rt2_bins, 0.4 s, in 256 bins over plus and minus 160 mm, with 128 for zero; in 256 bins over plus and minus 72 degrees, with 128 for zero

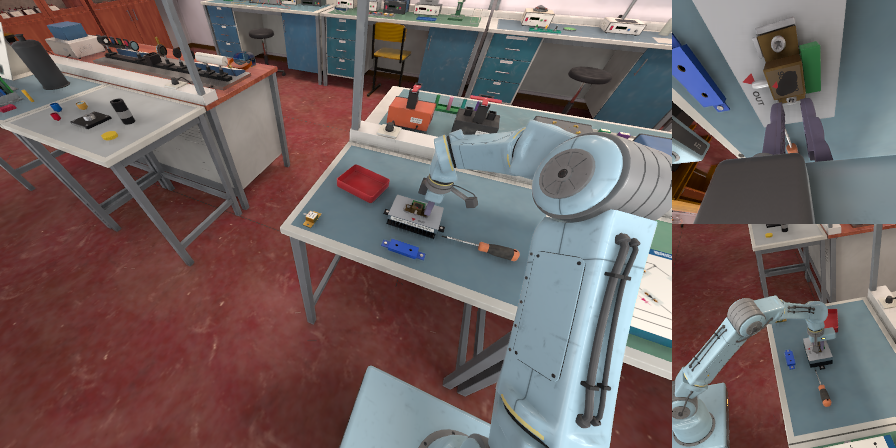R 602 196 69, 0 1 -100, 100 -1 0, 17. Camera 11 218 598, 60 28 -75, 42 -91 0

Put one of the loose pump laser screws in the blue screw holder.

0 131 129 125 128 128 128 194
